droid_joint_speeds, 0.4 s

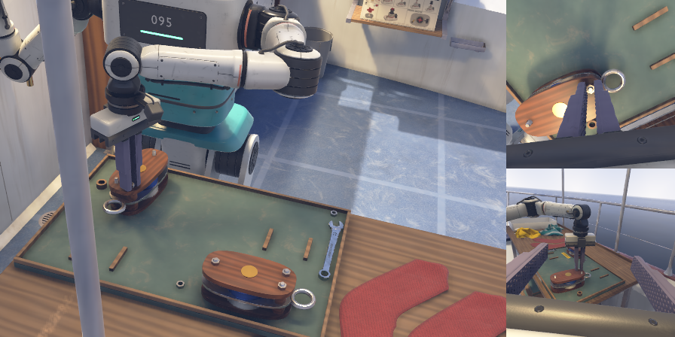R joints -4 41 80 138 -45 89 -5, 252 -279 332, 60 80 -7, 79 -60 -7, 128. L joints 100 22 -90 93 -81 93 139, 456 60 87, 0 0 -100, 93 -38 0, 12. Torso joints 295. Base. Camera 1278 471 770, -80 -17 -58, -26 96 8

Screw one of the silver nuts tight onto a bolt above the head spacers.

[0.00, 0.00, 0.00, 0.00, 0.00, 0.00, 0.00, 0.00, -0.08, 0.00, 0.10, 0.01, -0.07, 0.07, -2.05, 0.95, 0.000, 0.000, 0.000, 0.000]
